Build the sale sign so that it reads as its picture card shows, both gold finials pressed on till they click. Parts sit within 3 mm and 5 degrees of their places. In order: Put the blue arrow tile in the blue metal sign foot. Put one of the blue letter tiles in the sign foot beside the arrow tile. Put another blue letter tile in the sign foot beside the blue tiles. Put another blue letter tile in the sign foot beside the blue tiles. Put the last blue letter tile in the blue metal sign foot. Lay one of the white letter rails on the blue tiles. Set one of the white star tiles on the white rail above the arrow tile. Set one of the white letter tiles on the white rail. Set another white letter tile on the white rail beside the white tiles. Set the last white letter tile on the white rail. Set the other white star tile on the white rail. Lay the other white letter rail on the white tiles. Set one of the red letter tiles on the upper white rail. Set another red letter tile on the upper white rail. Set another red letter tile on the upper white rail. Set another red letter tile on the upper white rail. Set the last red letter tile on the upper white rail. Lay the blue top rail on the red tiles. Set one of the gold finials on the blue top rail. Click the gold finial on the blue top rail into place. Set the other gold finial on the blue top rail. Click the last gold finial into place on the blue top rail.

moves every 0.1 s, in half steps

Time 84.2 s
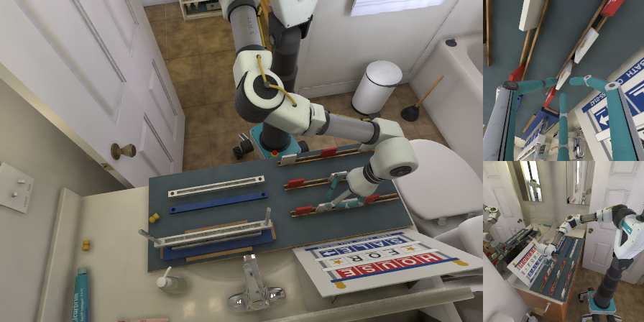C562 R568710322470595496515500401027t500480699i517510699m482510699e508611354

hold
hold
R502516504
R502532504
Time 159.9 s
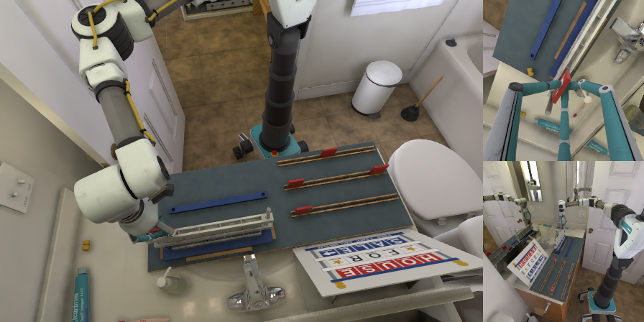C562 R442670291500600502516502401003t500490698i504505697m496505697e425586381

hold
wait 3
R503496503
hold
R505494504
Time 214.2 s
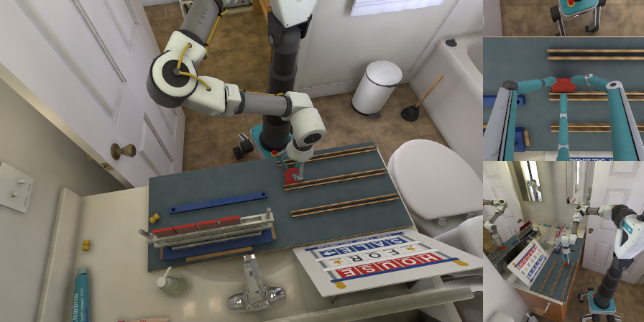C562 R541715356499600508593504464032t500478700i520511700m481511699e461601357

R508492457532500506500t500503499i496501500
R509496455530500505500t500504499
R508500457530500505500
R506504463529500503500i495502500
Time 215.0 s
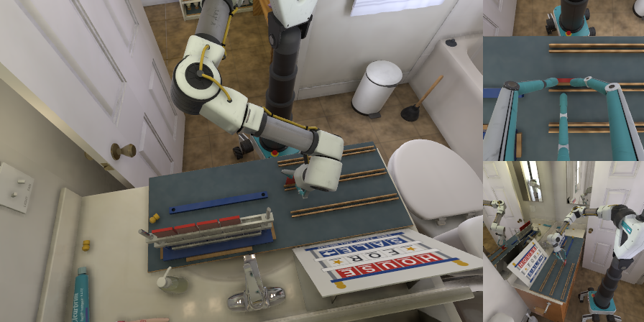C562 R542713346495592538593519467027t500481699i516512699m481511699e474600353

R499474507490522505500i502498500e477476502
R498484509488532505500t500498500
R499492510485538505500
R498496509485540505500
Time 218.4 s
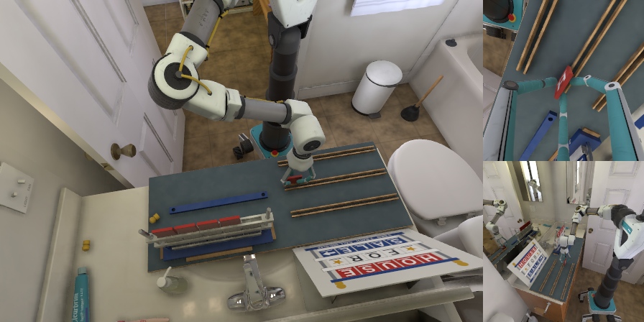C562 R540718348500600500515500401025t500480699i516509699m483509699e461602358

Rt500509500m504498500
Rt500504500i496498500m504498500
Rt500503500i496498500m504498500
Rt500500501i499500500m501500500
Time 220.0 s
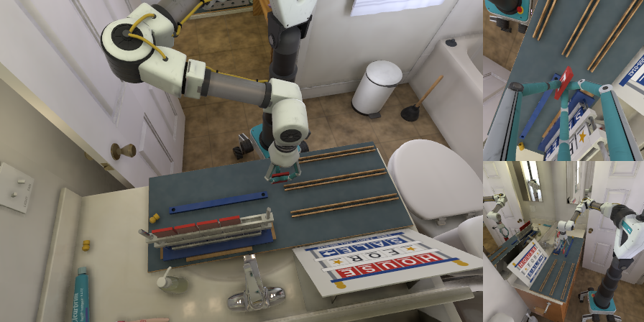C562 R522688336500600500515500401002t500490698i504505697m496505696e442587365

R409416443502500501500
R409418443t500526489i481479488m519480488
R410420442
R421424430i480479487m519479488
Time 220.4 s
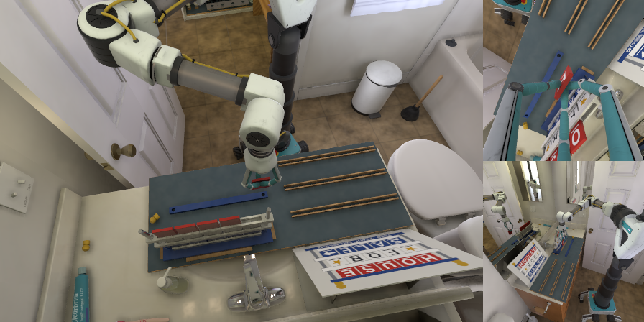C562 R508675327500600501515501401002t500489698i504504697m496504696e432582374

R435432413502500501500
R462454394e527478478
R488474385i482479488m517479489e550482456
R504500403
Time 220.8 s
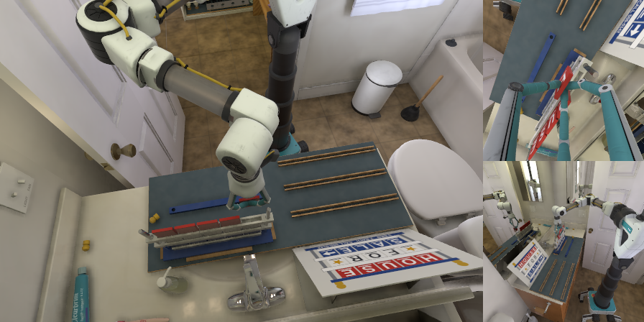C562 R499666306500600502515502401002t500489698i504504697m496504696e434579371

R507516433
R504518467
Ri483479489m515479490
hold
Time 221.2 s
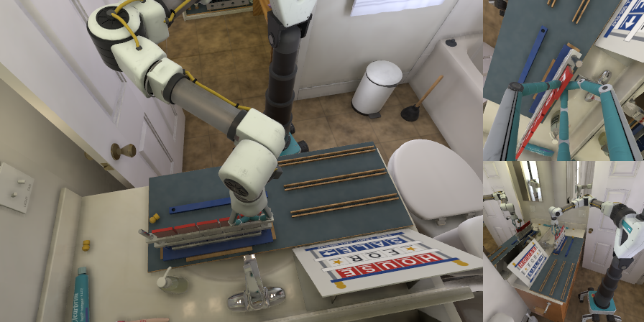C562 R500669300500600502515502401002t500489698i504504697m496504697e440580367

Rt500526489i484479489
Ri485479489m514480490
Rt500525489i486479490m513480490
R502500504497498500500
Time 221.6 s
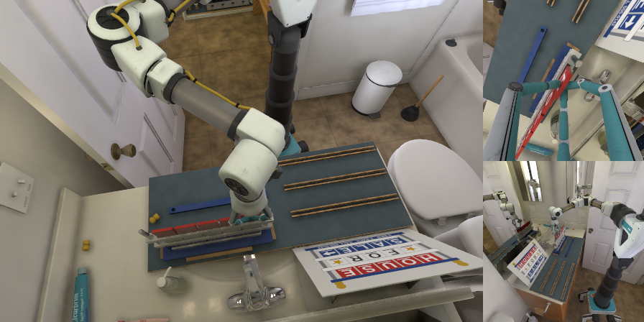C562 R500669300499600502515502401002t500488698i504503697m496503696e440580367

R503502505496498499500
R502510507t500529487i484478488m516479489
R500516506t500532486i482477487m517478488
R500520503t500531486
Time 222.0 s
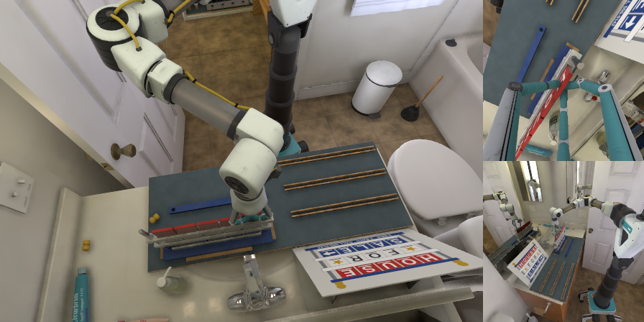C562 R500672300500600500516500401002t500488698i504503697m496503696e439580367

R500522503m517477488
R502514504i483476487
hold
Ri484476487m516477488
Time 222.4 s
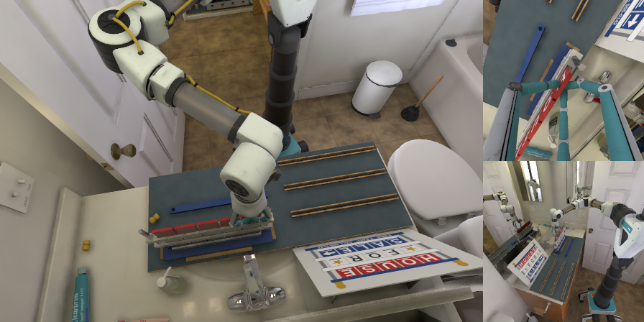C562 R500674300500600500516500401002t500488698i504503697m496503696e440581367

R502498504
hold
Rt500524490i488482491m512483492
Rt500508497i496494498m504494498
Rt500499500i501500500m499500500
Rt500499500i501501500m499501500
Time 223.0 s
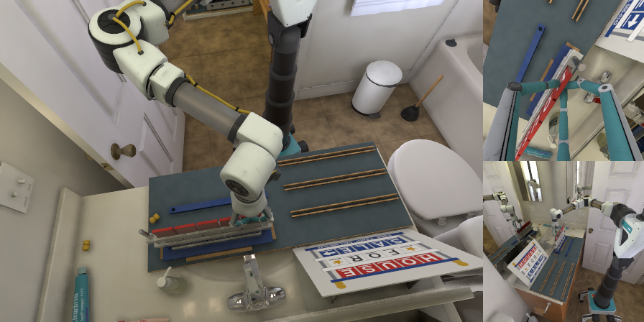C562 R500674300500600500516500401004t500487698i505503697m495503697e440581367

Rt500499500i502501500m498501500
Rt500499500i502501500m498501500
Rt500495500i507503501m493503501
Rt500493501i509504502m491504502
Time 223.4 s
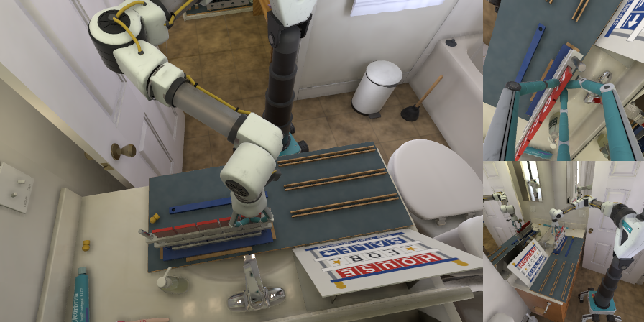C562 R500674300500600500516500401011t500484698i508506697m491506697e440581367

Rt500495501i508504502m492504502
Rt500499500i505503501
R500494503t500501500m497501501
R500476503i502501500
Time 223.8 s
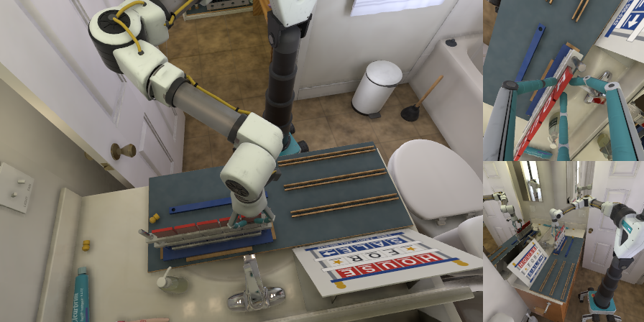C562 R500674300500600500516500401026t500480699i516510699m484509699e440581367

R500454506t500497500i504502500m496502500
R496434520t500491500i509505500m492505500
R486428541t500487500i512507500m488507500
R472448573t500490500
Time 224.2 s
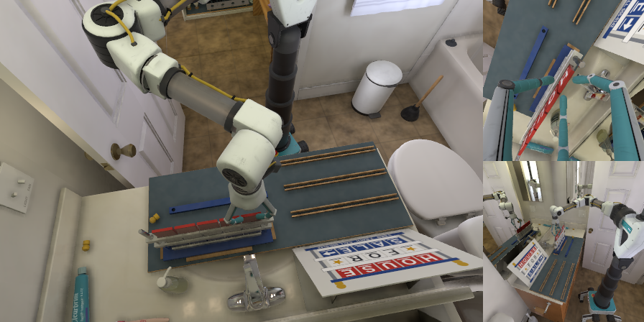C562 R499665303500600500516500401045t500471699i525515699m475514699e436579370

R458480598
R448526601
R447562586
R451594561
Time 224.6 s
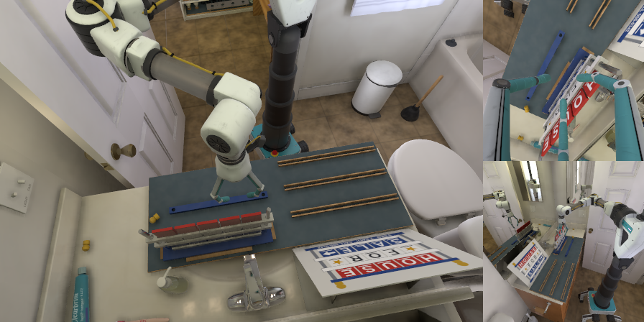C562 R491667318500600499516499401056t500466699i530517699m470517699e424581381

R455610540
R455618528e484518518
R455620525e490518515
R456620523e494514508
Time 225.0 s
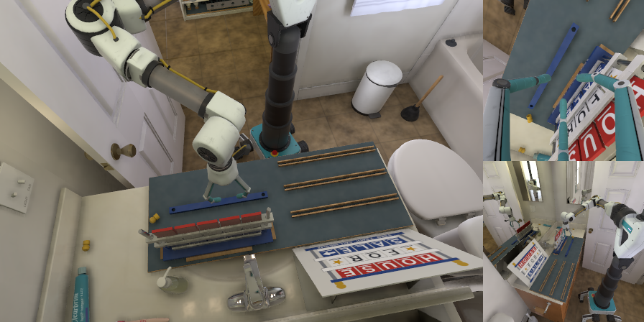C562 R482688324500600500516500401056t500466699i530518699m470517699e421585385

R455620525
R456618523
R458614522
R465596520
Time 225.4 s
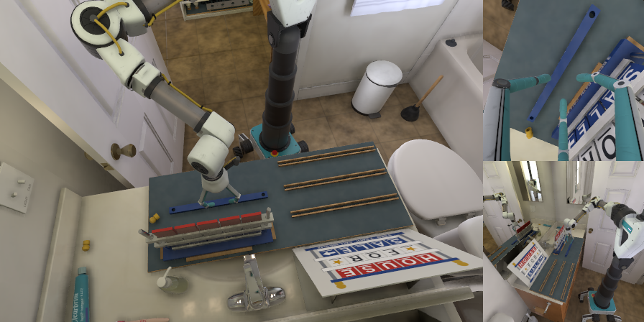C562 R474710328500600500516500401056t500466699i530518699m470517699e421588385

R473572516
R485540511
R494516508
hold
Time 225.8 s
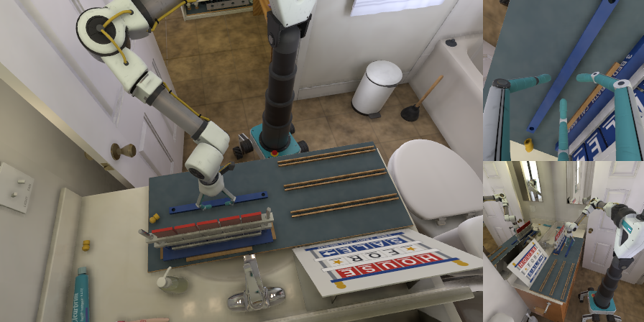C562 R471719329500600500516500401056t500466699i530518699m470517699e422591385

hold
hold
R502514501500502500500
R502530501
R503544500
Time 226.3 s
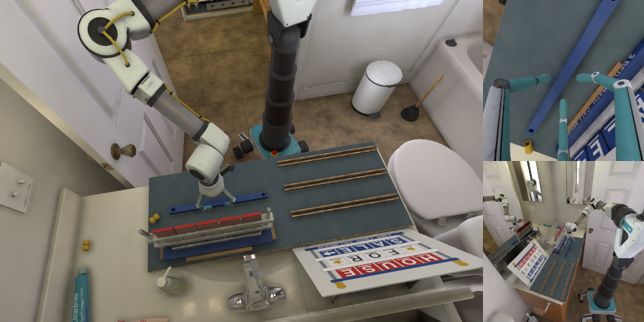C562 R471722329500600500515500401056t500466699i530518699m470517699e423592384

R502542501
R502528501
hold
hold
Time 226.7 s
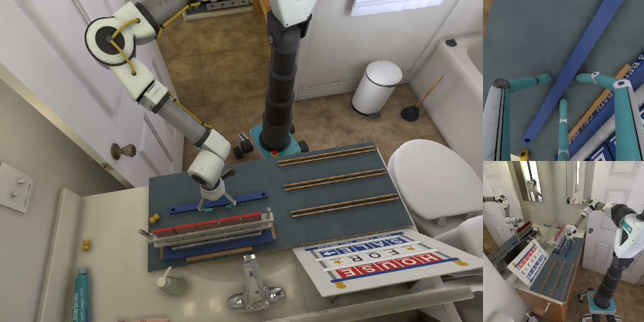C562 R471728329500600500515500401056t500466699i530518699m470517699e425594381

Rt500502500i498499500m503499500
Rt500508500i494496500m507496500
Rt500511500i491494500m510494500
Rt500511500i491494500m510494500
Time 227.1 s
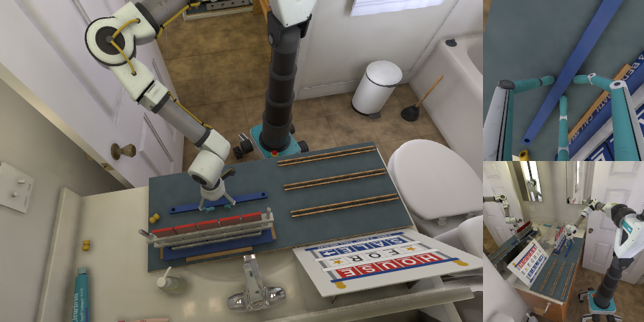C562 R471728329500600500515500401037t500475699i523513699m478512699e425594381

Rt500511500i491495500m510494500
Rt500499500i492496500m505497500
Ri502501500m505496499
Rt500519494i483488493m520487492
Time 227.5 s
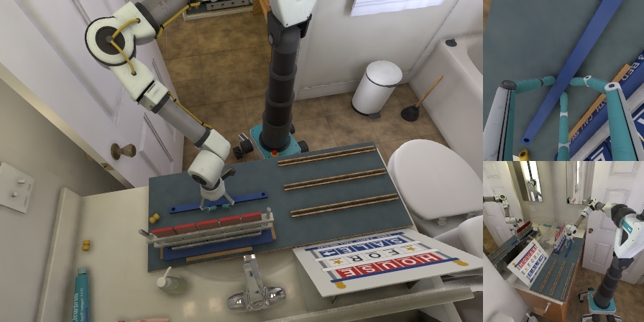C562 R471728329500600500515500401029t500475700i517511699m485510700e425594381

Rt500539485i462477479m538477479
Rt500551476i449469467m548469467
Rt500550475i463469474m535467474
R500500503i459469471m541467469
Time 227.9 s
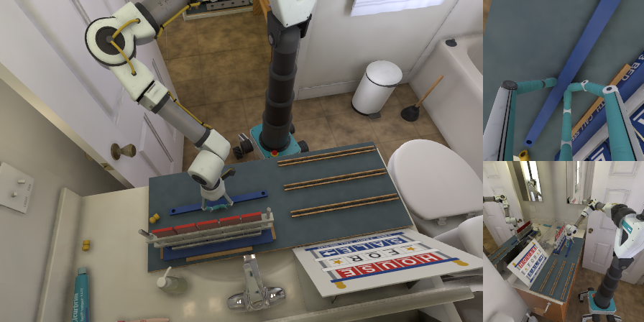C562 R471728329500600500515500401015t500480698i504511695m497511696e425594381

R500502503t500547478
hold
hold
R502500504
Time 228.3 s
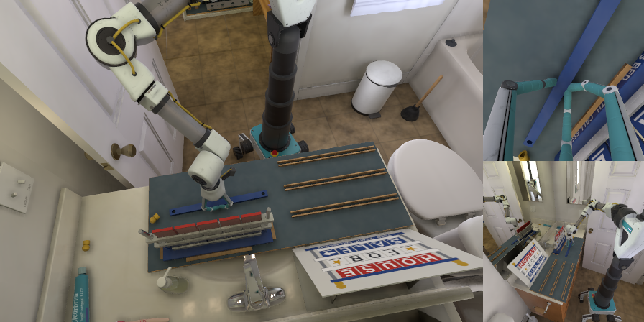C562 R471729329500600500515500401015t500481698i504511695m498511696e425594381

hold
hold
R502478504
R502452501
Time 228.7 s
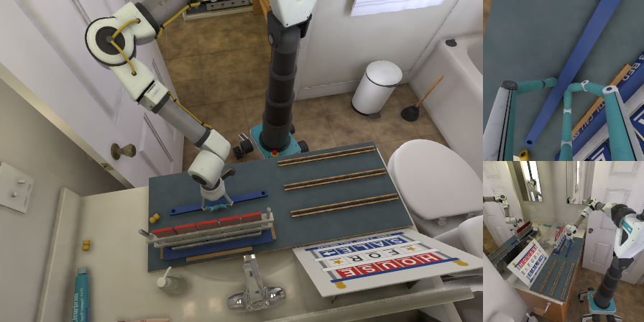C562 R471727329500600500515500401015t500481698i504511695m498511696e425594381

R501416496
R499392492
R497378485
R497376476500502500500
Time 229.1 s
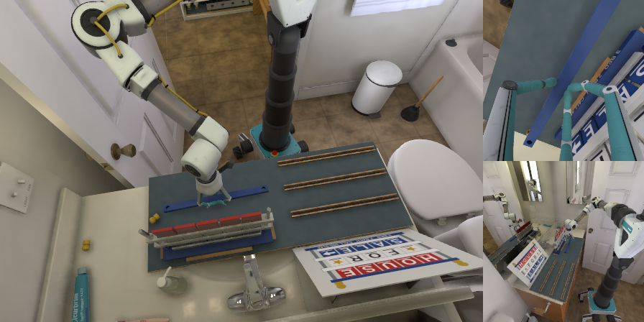C562 R470709327500600500515500401015t500481698i504511695m498511696e420589387

R496376471
R498376469
R499374467
R497374466502502501500
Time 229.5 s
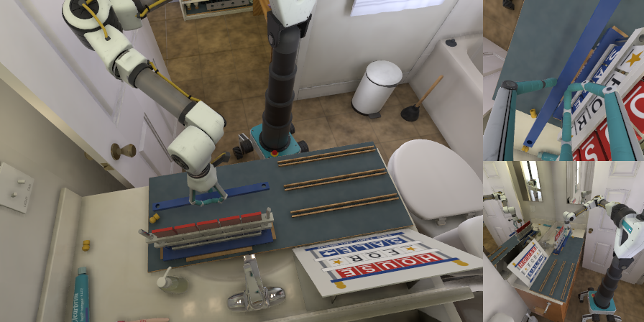C562 R470687321500600500514500401015t500481698i504511695m498511696e417585391

R497376466
R497378466e502480491
R498380459500502500500e509478484
R500386448e521478473
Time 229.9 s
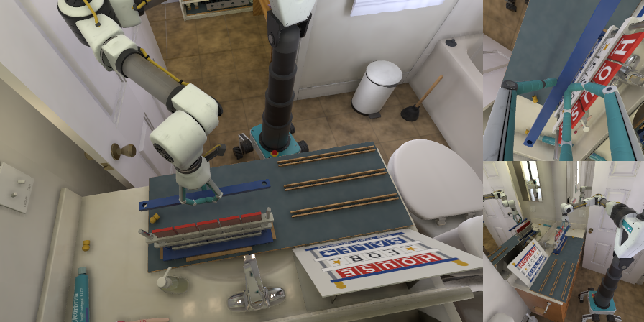C562 R469666313500600500513500401015t500481698i504511695m498511696e417582390

R506412429
R512440413
R512472415
R512492431500502500500
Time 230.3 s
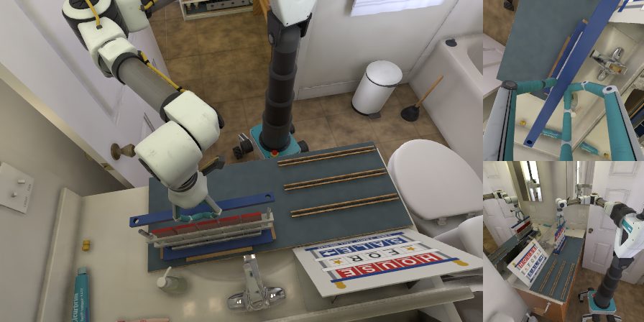C562 R470657298500600501512501401015t500481698i504511695m498511696e425579381

R506500463
R503498487
hold
R502496504499500502500
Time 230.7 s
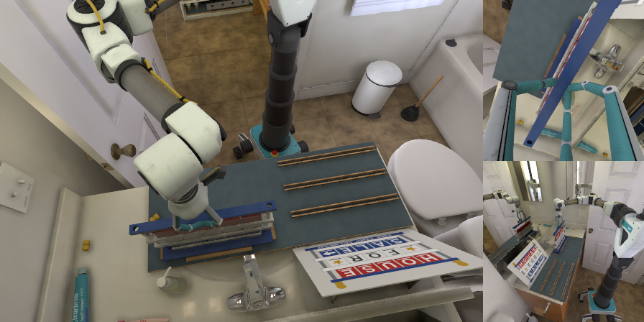C562 R471657295501600500512500401015t500481698i504511695m498511696e428579377

hold
R502498504
R502504504
R500510506
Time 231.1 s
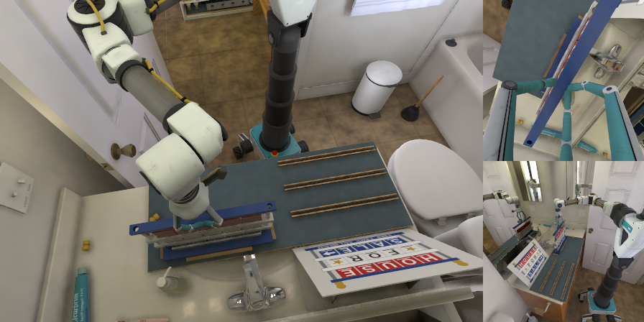C562 R471658295500600500512500401015t500481698i504511695m498511696e428579377

R499514504502500501500
R500516503
R503514503
R503514503
